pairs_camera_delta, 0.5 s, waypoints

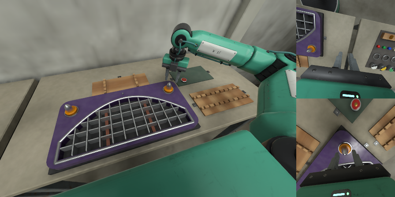R 124 -104 574, -1 64 77, 93 29 -23, 42. L -566 55 264, 0 64 77, -95 23 -19, 22. Base. Head -17 50. Camera 1346, 0 -64 -77

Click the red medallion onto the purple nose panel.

R: position x=+112 y=-77 z=+75 rotation rx=-0.1 ry=-15.8 rz=-18.8 grip=+14 | L: position x=+1 y=-1 z=+0 | base forward=+0 left=+0 turn_left=+0.0
